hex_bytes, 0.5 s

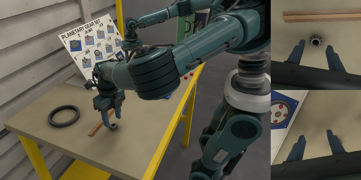R -39 519 1096, 0 100 0, 95 0 33, 50. L -109 517 586, 0 100 0, 65 0 76, 49. Base. Camera 563, -2 55 83, 100 4 0

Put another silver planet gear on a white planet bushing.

8008008008008008008C78017FC83A80B7FB81E8DC800800800
